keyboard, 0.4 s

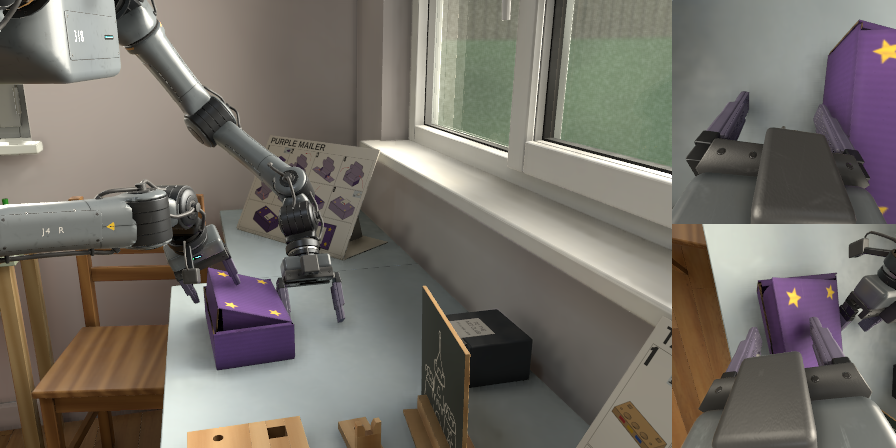R -229 425 1035, 18 85 49, 90 -34 26, 70. L -45 502 1055, 17 77 -62, -96 -1 -27, 94. Base. Camera 525, 0 29 96, 100 1 0

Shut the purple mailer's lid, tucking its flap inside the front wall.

R> a6 f18
